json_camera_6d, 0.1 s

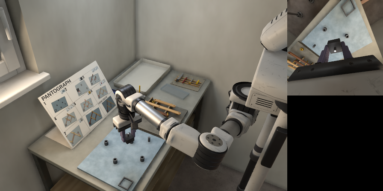R -66 177 1051, 0 81 59, -81 34 -47, 38. Camera 928, 1 -81 -59
{"arm": {"position": [-0.066, 0.177, 1.051], "rotation": [0.581, 0.478, -0.659, -0.814, 0.341, -0.470], "gripper": 0.038}}

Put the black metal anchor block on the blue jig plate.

{"arm": {"position": [-0.069, 0.225, 1.020], "rotation": [0.692, 0.425, -0.584, -0.722, 0.406, -0.560], "gripper": 0.027}}
